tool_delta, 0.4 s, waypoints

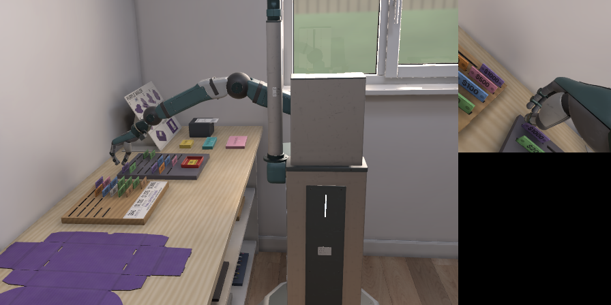R -461 624 1855, -17 99 2, -97 -17 14, 8, tips 15 35 124, 24 58 125, 7 58 126. Base. Camera 698, -1 31 95, 100 4 0

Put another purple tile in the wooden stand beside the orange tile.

R501500500500500500500t500500500i500500500m500500500 B548500500
